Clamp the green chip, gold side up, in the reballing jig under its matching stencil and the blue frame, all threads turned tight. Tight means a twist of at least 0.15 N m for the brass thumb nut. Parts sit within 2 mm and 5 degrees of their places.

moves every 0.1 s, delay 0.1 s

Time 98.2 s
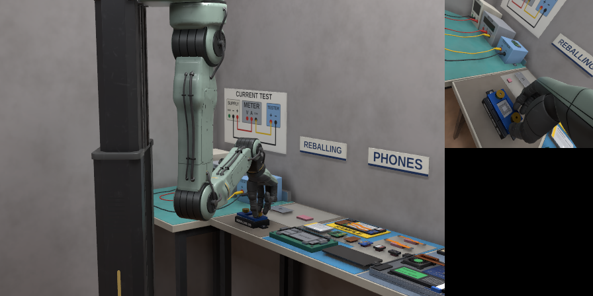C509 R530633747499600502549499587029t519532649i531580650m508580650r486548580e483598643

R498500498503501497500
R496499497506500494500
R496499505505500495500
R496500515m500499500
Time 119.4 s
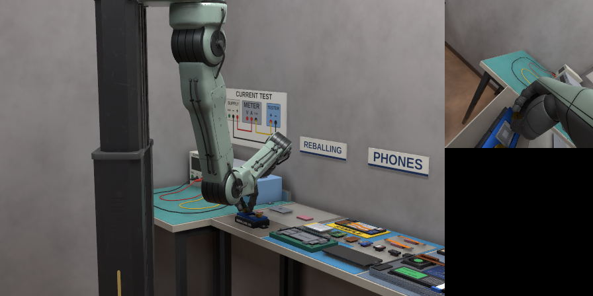C509 R519633761498600501432498573014t519539649i531572649m508572650r486549575e500595671

Rr500501497
hold
R500500500500511500500r500501497
R500500500500528500500
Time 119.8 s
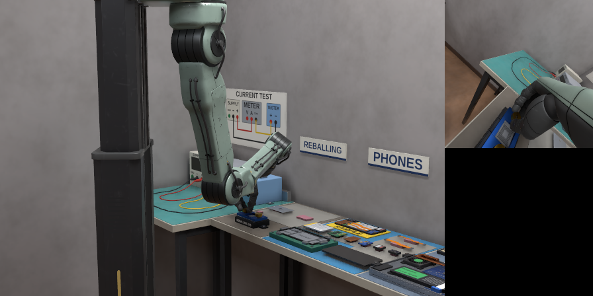C509 R519633761498600501432498573014t519539649i531572649m508572650r486549571e500595671

R500500500499536501500r500501497
R500500500499536501500t502522492i498490497m499489495
R500500500500535500500t502526490i498489496m499487494r500502499
R500500501500533500500t503527490i498488496
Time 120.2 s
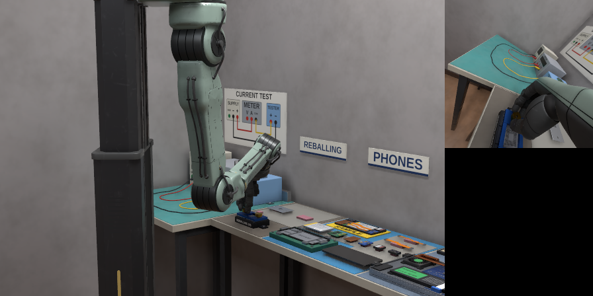C509 R519633761497600501474498596014t520539649i531572650m508572650r486551568e492598660

R500500501500530500500
R500500501500529500500t503527490
R500500501499530500500
R500500501499530500500
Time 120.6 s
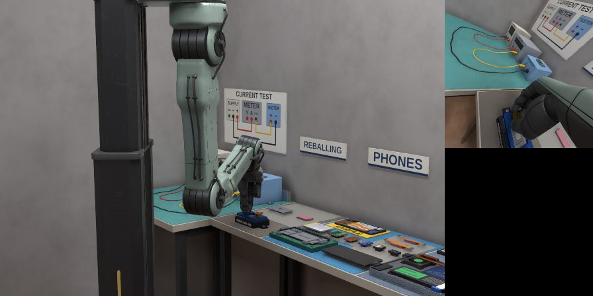C509 R519633761497600502521499598013t519540648i531571649m507571650r486552568e487598653

R501500501500530500500
R501500500499530500500
R501500500499531500500
R501500500499531501500
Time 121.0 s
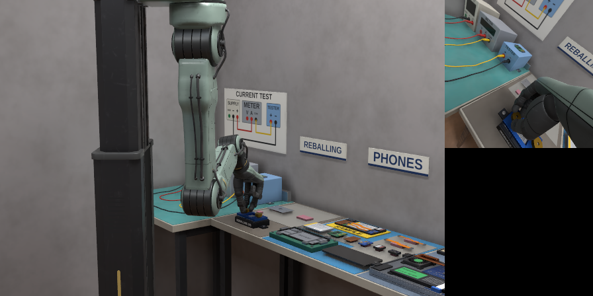C509 R519633761498600502563500578013t517540648i531571649m507572650r486552568e486599653

R502500500499533501500
R502500500498536501500t508527490m500486494
R501500499498539501500
R501501499498542501500
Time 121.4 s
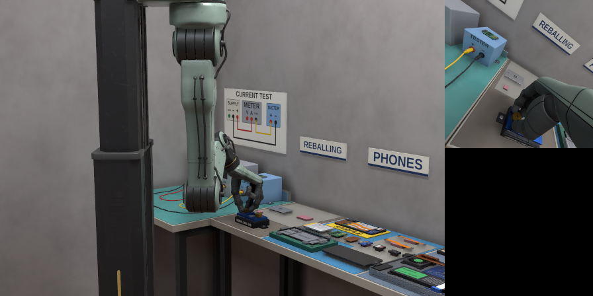C509 R519633762498600503593501538013t515540648i532570649m508573650r486552568e487598662

R501501499498535501500t511527490m499484493
R501500498498518500500t514527490
hold
hold
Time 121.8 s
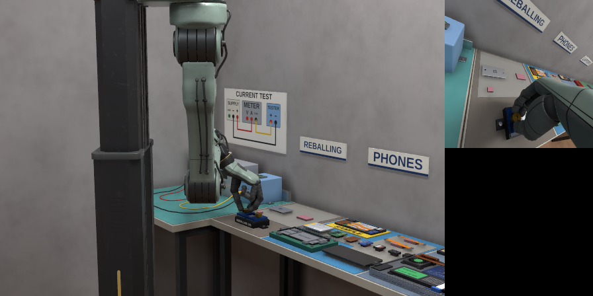C509 R519633761499600503600502492012t512540648i531569649m509573651r486552568e486595674

Rt506520493i498492497
hold
hold
Rt506518493i498494498m499489495r500499500
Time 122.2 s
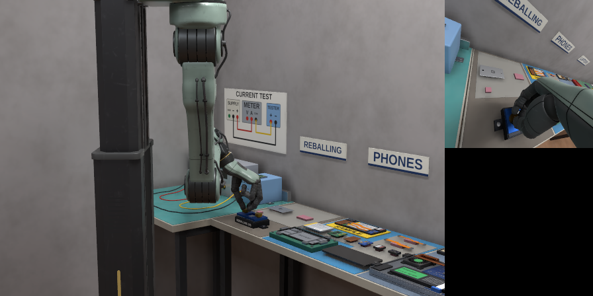C509 R519632761499600502600501491002t516547646i530566648m508569650r486552568e486595675

Rt505507497i499501499m500497497r500498504
Rt504492501i500510501m500507499r500497508
Rt503486502i501513502m500511500r500499507
Rt504483503i501513502m500511501r500499507
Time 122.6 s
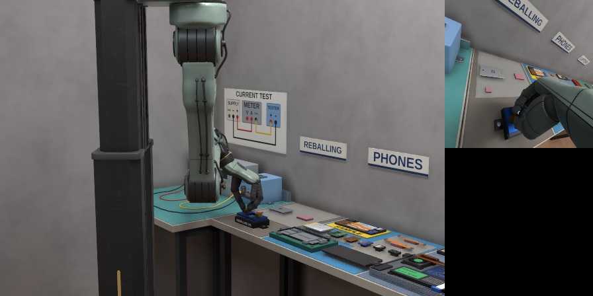C509 R519632761499600502600501491007t516546646i530572648m508573648r486549574e486595675

Rt504482504i501506501m500505501r500499505
Rt505482504i500501501
Rt505483503i500499500
Rt500499500
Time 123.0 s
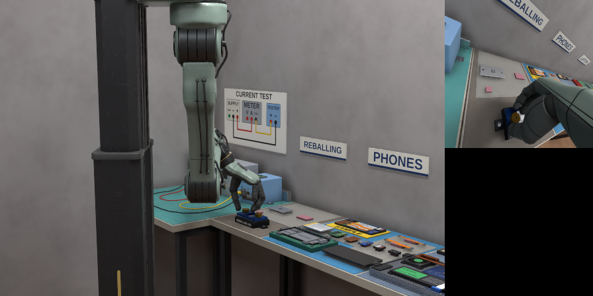C509 R519633761498600502600502491034t521528649i531581650m508580650r486548580e486595675

Rt498506499
hold
hold
hold
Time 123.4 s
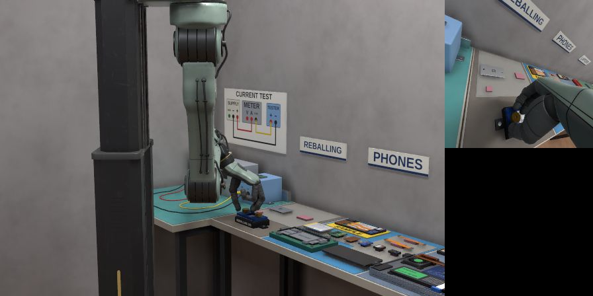C509 R519633761498600502600502492030t520531649i531580650m508580650r486548580e486595675

R500493500500492500500t500501500
R501485499500485500500t500498500i500503500m500503500
R503480493502486498500t500494500i500507500m500506500
R505476488505489496500t500491500i500509500m500509500
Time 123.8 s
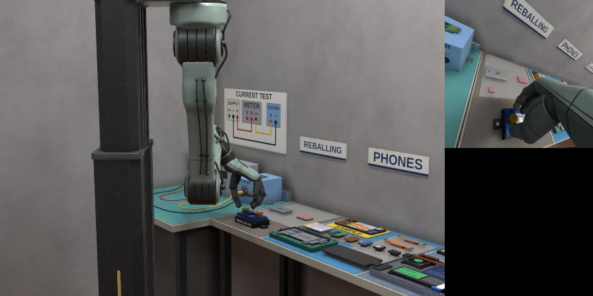C509 R519629761498600502600502506032t520531649i531581650m508582650r486548580e486596672

R506472484506490495500t500490500i500510500m500510500
R506470483507489495500t500490500i500509500m500509500
R506471483507488494500m500506500
R506472484507487494500
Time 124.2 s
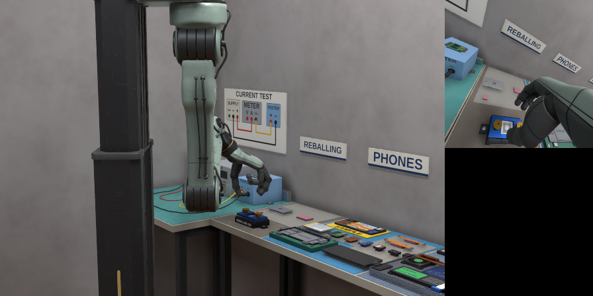C509 R522616754505599512597493523056t519519649i531594650m508594650r486548580e486598660

R506475485507487494500t500499500
R506478485507488494500
R505483487506489495500
R504489490506491495500
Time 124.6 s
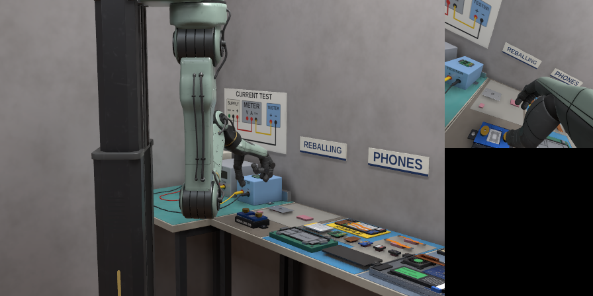C509 R525605748510597524590481540060t519516649i531595650m508596650r486548580e485599646

R503494494504494496500
R501497497502496498500
hold
hold
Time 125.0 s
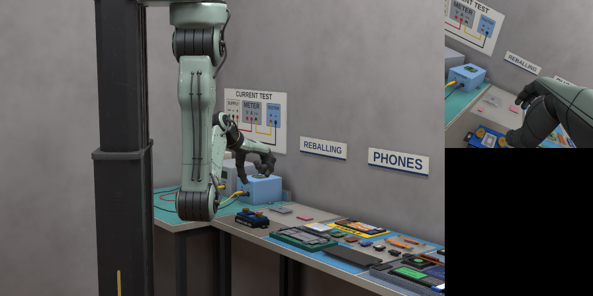C509 R526603746512595529585475546060t519516649i531595650m508596650r486548580e484598637

hold
hold
hold
hold
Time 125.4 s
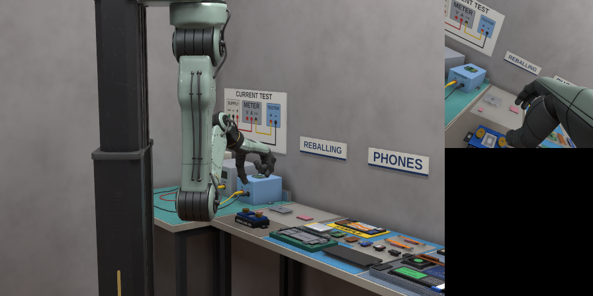C509 R526603746512595530585475546060t519516649i531595650m508596650r486548580e484598637

hold
hold
hold
hold
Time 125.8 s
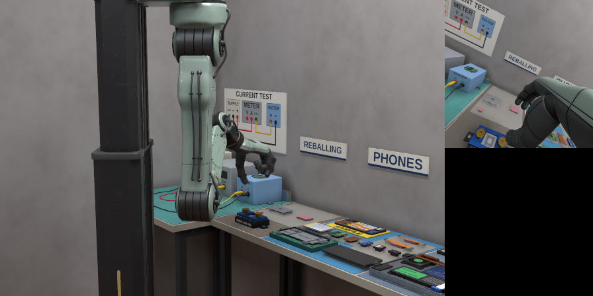C509 R526603746512595529585475546060t519516649i531595650m508596650r486548580e484598637

done
